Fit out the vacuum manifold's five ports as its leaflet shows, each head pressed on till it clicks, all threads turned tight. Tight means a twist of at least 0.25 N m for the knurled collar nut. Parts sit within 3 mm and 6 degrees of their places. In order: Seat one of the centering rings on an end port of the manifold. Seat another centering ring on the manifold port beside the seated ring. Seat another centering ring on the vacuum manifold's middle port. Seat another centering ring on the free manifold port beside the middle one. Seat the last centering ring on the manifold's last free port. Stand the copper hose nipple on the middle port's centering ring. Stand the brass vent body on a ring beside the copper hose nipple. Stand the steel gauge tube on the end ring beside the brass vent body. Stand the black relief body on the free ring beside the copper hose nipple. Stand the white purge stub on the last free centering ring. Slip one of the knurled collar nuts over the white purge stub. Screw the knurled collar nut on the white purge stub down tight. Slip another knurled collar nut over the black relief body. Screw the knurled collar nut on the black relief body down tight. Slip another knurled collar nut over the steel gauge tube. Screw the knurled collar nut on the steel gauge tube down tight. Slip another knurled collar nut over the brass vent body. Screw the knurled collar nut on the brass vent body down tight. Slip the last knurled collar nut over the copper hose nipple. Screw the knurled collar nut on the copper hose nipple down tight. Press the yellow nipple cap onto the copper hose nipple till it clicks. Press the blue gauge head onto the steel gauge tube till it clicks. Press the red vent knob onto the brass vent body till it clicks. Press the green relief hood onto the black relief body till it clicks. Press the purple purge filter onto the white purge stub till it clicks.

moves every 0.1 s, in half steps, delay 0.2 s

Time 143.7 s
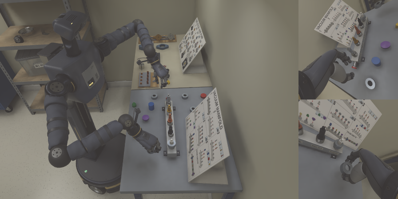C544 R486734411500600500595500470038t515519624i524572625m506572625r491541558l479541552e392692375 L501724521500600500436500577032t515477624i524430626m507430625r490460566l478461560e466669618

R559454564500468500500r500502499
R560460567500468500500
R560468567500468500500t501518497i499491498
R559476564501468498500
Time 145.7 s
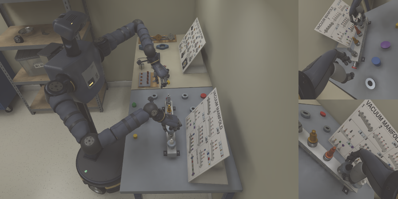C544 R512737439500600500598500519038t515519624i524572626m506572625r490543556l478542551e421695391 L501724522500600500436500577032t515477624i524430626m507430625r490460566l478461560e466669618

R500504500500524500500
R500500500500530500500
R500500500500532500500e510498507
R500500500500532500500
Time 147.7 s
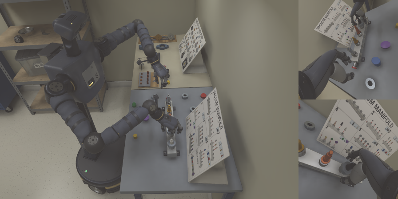C544 R512739439500600500599500484068t515505625i524588626m506588626r490541560l478540555e423698394 L501724521500600500436500577032t515477624i524430626m507430625r490460566l478461560e466669618

R528498476506500479500r500500502l500500502
R526498502494500485500
R521500536478500499500
R535504544478500513500t501506501
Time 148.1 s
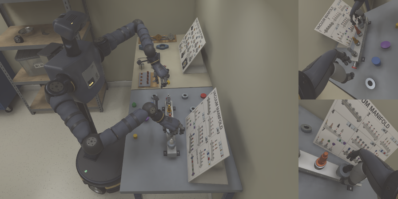C544 R516739436508600503598492484071t515503624i524589626m506589626r490541565l478539559e421700393 L501724522500600500436500577032t515477624i524430626m507430625r490460566l478461560e466669618

R550508530486502525500t503509501
R554510498500502527500t502512501
R546510469512502524500t498514501
R520506450523502512500t495512500
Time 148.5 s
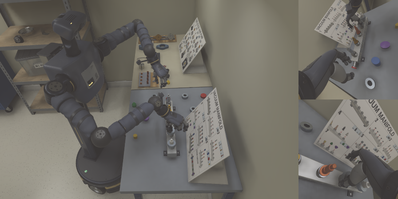C544 R522740443500600490599498484078t517496624i524589626m506589626r490541565l478539559e432697403 L500724522500600500436500577032t515477624i524430626m507430625r490460566l478461560e466669618

R496500442528500499500t491507500
R470498450522500484500t490501500e439520434
R452496471514500475500t490493500e425522426
R444496501499500474500t493488500e434524445
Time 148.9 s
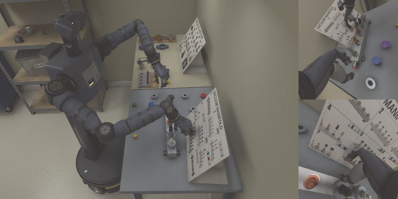C544 R528741436490599505598510484058t521516624i524589626m506589626r490541565l478539559e434696405 L501724522500600500436500577032t515477624i524430626m507430625r490460566l478461560e466669619

R450494530486500475500t498485499e459520472
R473494552477500488500t502486499
R500498560474500501500t507489500
R530504553476500515500t511495501 L502502504
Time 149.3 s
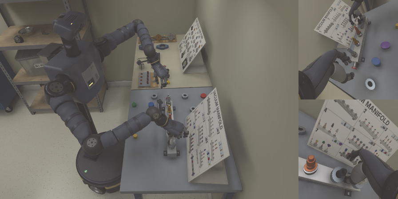C544 R519740433509599505598492483064t505510624i524589626m506589626r490541565l478539559e421701393 L501724521500600500436500577032t515477624i524430626m507430625r490460566l478461560e466669618

R549508532486500525500t513501501
R554510501500502527500t511508501
R546512472512502524500t503510501
R522506451523502512500t498509500 L501500496
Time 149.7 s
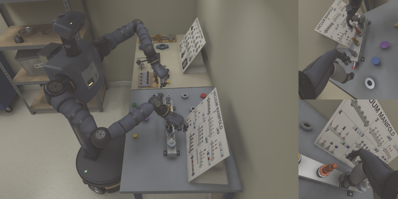C544 R522740443500599490599498485080t516494623i524589626m506589626r490541565l478539559e432698404 L500724522500600500436500577032t515477624i524430626m507430625r490460566l478461560e466669619

R495500444528502499500t494508500
R470496447524500485500t489505500
R450496463514500475500t486496500 L496498495
R440498493498500473500t487486501
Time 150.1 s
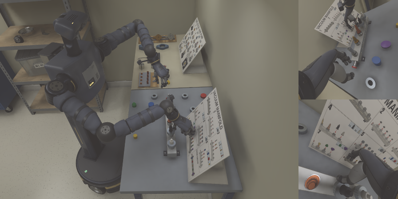C544 R528741437491599505598510484063t528511624i524589626m506589626r490541565l478539559e434697405 L501724522500600500436500577032t515477624i524430626m507430625r490460566l478461560e466669619

R444498528485498476500t490478501e455518466
R470500557477498488500t498478500
R500502563472500501500t502484499 L502500507
R532504551476500515500t506493500 L505502506
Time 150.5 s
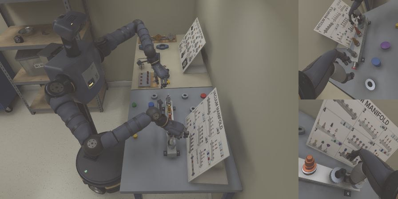C544 R519740433509599505598492483063t509511624i524589626m506589626r490541565l478539559e421702394 L501724520500600500436500577032t515477624i524430626m507430625r490460566l478461560e466670618

R548510529486500525500t508500501
R551510498502500527500t507506501
R543510470515502524500t502510501
R522506451523502512500t497511501
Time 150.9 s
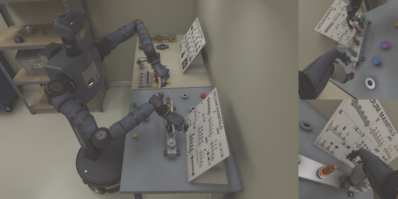C544 R522741443500599489599498485083t514491623i524589626m506589626r490541565l478539559e432700404 L501724522500600500436500577032t515477624i524430626m507430625r490460566l478461560e466670619

R498502443527500500500t492510500
R472498444522500484500t487508500 L496498495
R450498457512500474500t483500500 L496498492
R438500489499500474500t484489500e427526440
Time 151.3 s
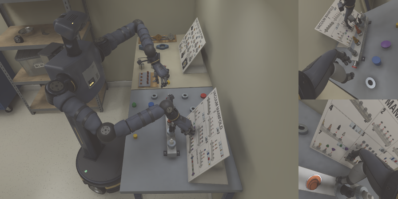C544 R528742438491599506598510484067t530507624i524589626m506589626r490541565l478539559e434699406 L501724522500600500436500577032t515477624i524430626m507430625r490460566l478461560e465670619

R444500525487498478500t489481500
R471498556477498488500t497481500 L498498506
R502500564472500501500t502487500
R532504554476500515500t506494500 L505502506
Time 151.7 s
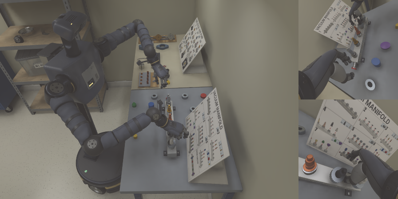C544 R519741433509599506598492483064t507510623i524589626m506589626r490541566l478539559e421704394 L501724520500600500436500577032t515477624i524430626m507430625r490460566l478461560e466669618

R545508536486500522500t509501501
R531504526505500514500t509507501
R503500520520500503500t504510501
R468500506518500499500t502507501 L498500496
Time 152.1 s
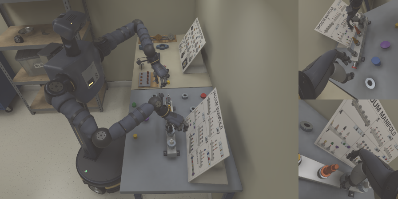C544 R522741443501599490599497484081t512493623i524589626m506589626r490541566l478539559e432702405 L501724522500600500436500577032t515477624i524430626m507430625r490460566l478461560e466669619

R446498489 L495498496
R446496469e458500453
R461494458t499501500
R468504469r500498500
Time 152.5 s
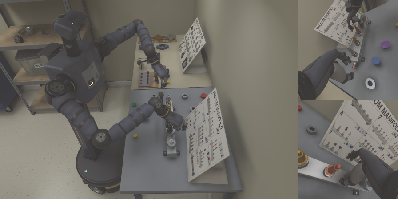C544 R518741445500600500599500484071t516503624i524589626m506589626r490541566l478539559e428704402 L501724521500600500436500577032t515477624i524430626m507430625r490460566l478461560e466670618

R487500488r500499500
hold
hold
hold
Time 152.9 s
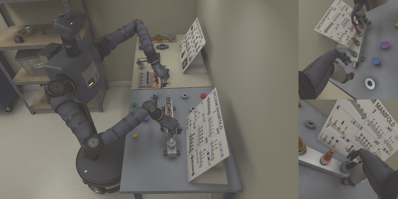C544 R512741439500600500599500484070t515504624i524589626m506589626r490541566l478539559e422703396 L500724521500600500436500577032t515477624i524430626m507430625r490460566l478461560e466669618

hold
Rt500505500i499497500m500495500
hold
Rt500505500m500495500
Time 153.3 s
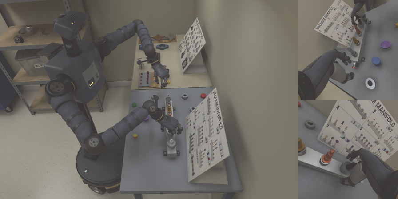C544 R512741439500600500599500484070t515504624i524589626m506589626r490540566l478539559e423703396 L501724521500600500436500577032t515477624i524430626m507430625r490460566l478461560e466669618

Rt500505500i500497500m500495500
Rm500495500
Rt500504500i500497500m500495500
Rt500504500i500497500m500494500
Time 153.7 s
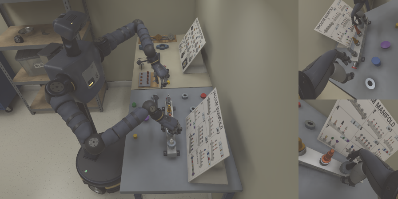C544 R512741439500600500599500484060t515510624i523586626m506583626r490540566l478539559e423703396 L501724521500600500436500577032t515477624i524430626m507430625r490460566l478461560e466669618

Rt500504500i500496500m500494500
Rt500504500i500496500m500494500
Rt500504500i500496500m500499500
Rt500504500i500495499m500500499
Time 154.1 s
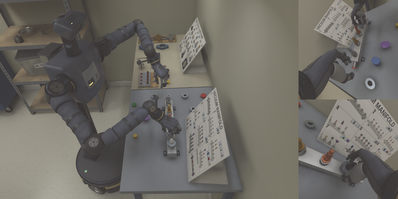C544 R512741439500600500599500484049t515515624i523582626m506576626r490540566l478539559e423703396 L501724521500600500436500577032t515477624i524430626m507430625r490460566l478461560e466669618

Rt500504500i500495499
Rt500504500i500495500
Rt500499500i500496500
Rt500500499i500501500
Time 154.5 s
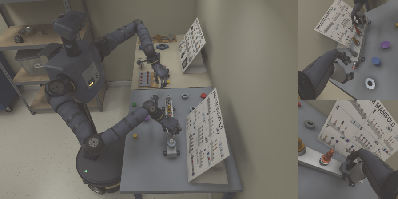C544 R512741439500600500599500484042t515519624i523576625m506576625r490540566l478539559e423703396 L501724521500600500436500577032t515477624i524430626m507430625r490460566l478461560e466669618

Rt501513498i500495499m500494499r500500499l501500499
Rt502526494i499489498m500488497r500500497l501500497
Rt503534489i499484496m500484494
R500500500500506500500r500500497l501500497
R502500501500520500500t503533489i498483496m499482494r500500497l501500498
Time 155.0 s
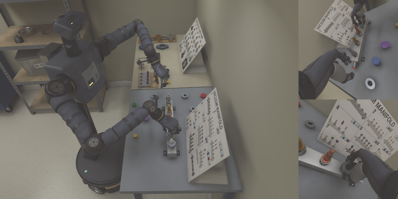C544 R512741439500600500599500484038t515521624i524574625m506575625r490540565l479539558e423703396 L501724521500600500436500577032t515477624i524430626m507430625r490460566l478461560e466669618

R502498501500530500500l500500498
R500500500500534500500r500500497l500500498
R501500498500536500500
R500500500500538500500m500483495r500501497l500501498
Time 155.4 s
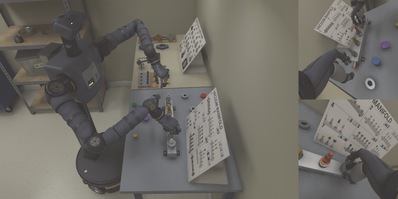C544 R512741439500600500596500472036t515522624i524573625m506574625r490540561l479539555e424704398 L501724521500600500436500577032t515477624i524430626m507430625r490460566l478461560e466669618

R500500500498538499500
R500500500498536499500
R498500499500536500500r500501498l500501499e520498523
R498500499500538500500
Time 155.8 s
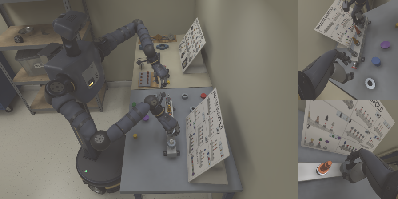C544 R512741439500600500584500446036t514522624i524573625m506574625r490541558l479540553e428705403 L501724521500600500436500577032t515477624i524430626m507430625r490460566l478461560e466669618

R500500500499536502500
R498500499499532502500r499501499l500501499
R498500499500522500500
hold
